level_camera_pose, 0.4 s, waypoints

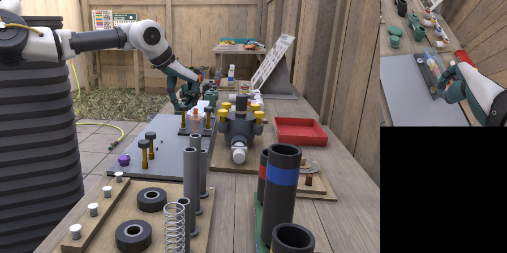R -22 230 845, -1 100 1, 89 0 45, 18, tips 14 33 123, 24 65 124, 7 66 124, -10 40 60, -21 40 55. Base. Camera 326, 0 33 94, 100 0 0
R494558461499600501589500545018t500500500i500500500m500500500r500500500l500500500 B500500500

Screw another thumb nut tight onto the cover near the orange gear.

R494558462500600500599500486001t507527489i498490497m498487495r500501497l500500498
